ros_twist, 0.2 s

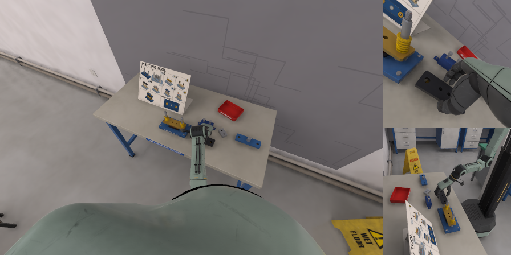R 608 242 844, -1 -1 -100, 100 5 -1, 58, tips 19 18 149, 31 94 150, 8 95 150, -13 52 68. Base. Camera 94 36 1713, 51 29 -81, 49 -87 0

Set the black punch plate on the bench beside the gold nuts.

twist: {linear: {x: 0.001, y: 0.027, z: 0.140}, angular: {x: 0.00, y: 0.00, z: 0.00}}
gripper: {position: 0.070}
thumb: {thumb_x: 0.000, thumb_y: -0.007, thumb_z: -0.002}
index: {index_x: 0.000, index_y: 0.009, index_z: 0.000}
middle: {middle_x: 0.000, middle_y: 0.009, middle_z: 0.000}
ring: {ring_x: 0.000, ring_y: 0.000, ring_z: 0.015}
cmd_vel: {linear: {x: 0.000, y: 0.000}, angular: {z: 0.00}}
